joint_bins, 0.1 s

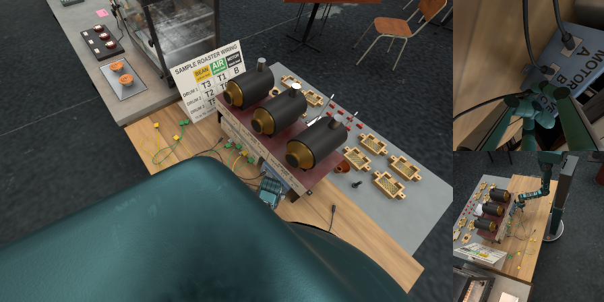R joints -39 -7 103 -1 -96 31, 378 175 43, 65 9 -75, 74 10 66, 21, tips 0 29 105, 11 7 153, -12 7 153. Torso joints 834. Base. Head 61 60. Camera 58 58 852, 25 43 -87, 87 -49 0

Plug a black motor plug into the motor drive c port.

126 125 131 128 128 130 10 128 128 128 128 128 128 128 128 128 128 128 128 128 128 128
